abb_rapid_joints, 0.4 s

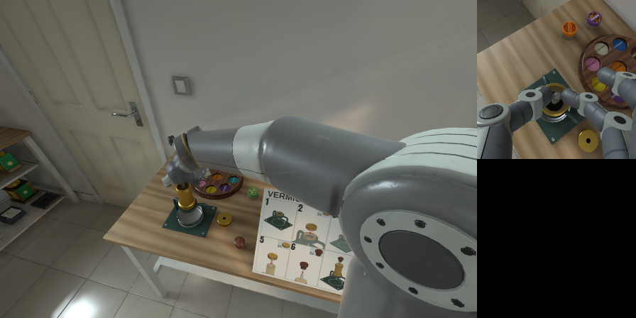R joints -20 7 28 112 -15 29 89, 486 443 242, 42 44 -79, 72 -69 0, 10, tips 0 -17 175, 30 60 179, 0 16 176, -30 59 180. Torso joints 621. Base. Camera 25 170 723, 77 12 -62, 15 -99 0
MoveAbsJ [-19.8,6.5,28.1,111.6,-15.3,29.3,89.0], vmax, fine, tool0;
g_MoveTo 10.2;
Set_thumb [0.0,-17.3,175.5];
Set_index [30.3,59.8,179.1];
Set_middle [0.0,16.2,176.0];
Set_ring [-30.3,59.1,179.6];
Set_torso [621.5];
Set_base [0.0,0.0,0.0];

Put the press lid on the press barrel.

MoveAbsJ [-18.8,4.6,28.5,108.9,-13.6,34.3,84.8], vmax, fine, tool0;
g_MoveTo 69.5;
Set_thumb [0.0,-49.3,176.0];
Set_index [30.3,74.5,178.2];
Set_middle [0.0,46.0,177.8];
Set_ring [-30.3,74.8,178.6];
Set_base [0.1,0.0,0.0];
